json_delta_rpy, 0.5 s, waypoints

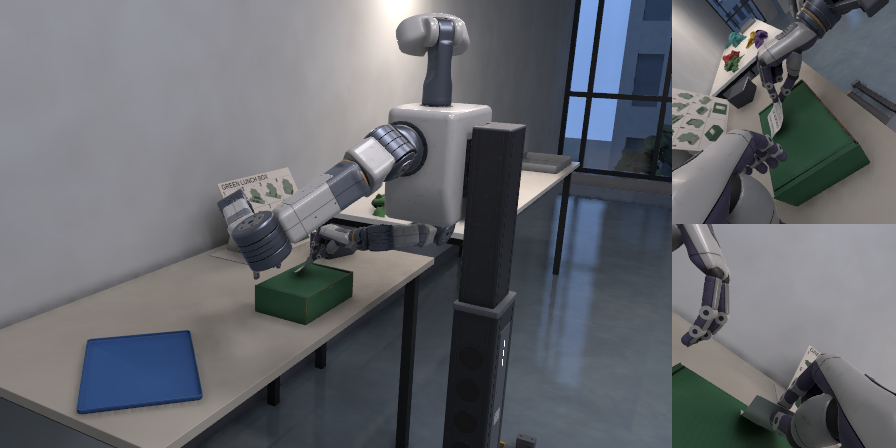R 397 -19 931, 63 -3 -77, 77 -3 63, 0, tips 17 42 123, 17 51 125, 6 45 63, -10 43 56, -22 42 51. L 434 164 932, 1 -5 -100, -2 100 -5, 75, tips 15 -2 124, 21 -92 125, 4 -92 126, -12 -92 122, -28 -94 107. Base. Camera -541 1512 1509, 48 -84 -26, -86 -50 3

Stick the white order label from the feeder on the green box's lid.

{"right": {"position": {"x": -15.3, "y": -0.1, "z": -38.4}, "rotation": {"roll": 0.4, "pitch": 4.0, "yaw": 0.0}, "thumb": {"thumb_x": 5.6, "thumb_y": 13.4, "thumb_z": -5.7}, "index": {"index_x": 3.0, "index_y": -13.7, "index_z": -6.1}, "middle": {"middle_x": 0.0, "middle_y": -1.3, "middle_z": 1.1}, "ring": {"ring_x": -0.2, "ring_y": 0.3, "ring_z": -0.2}, "little": {"little_x": 0.4, "little_y": 0.0, "little_z": -0.1}}, "left": {"position": {"x": 0.0, "y": -0.1, "z": 0.0}, "grip": 0.79, "thumb": {"thumb_x": 0.0, "thumb_y": 0.2, "thumb_z": 0.0}, "index": {"index_x": 0.0, "index_y": -0.2, "index_z": 0.0}, "middle": {"middle_x": 0.0, "middle_y": -0.2, "middle_z": 0.0}, "ring": {"ring_x": 0.0, "ring_y": -0.2, "ring_z": 0.0}, "little": {"little_x": 0.1, "little_y": -0.1, "little_z": 0.0}}, "base": {"forward": 0.0, "left": -0.7, "turn_left": 0.0}}
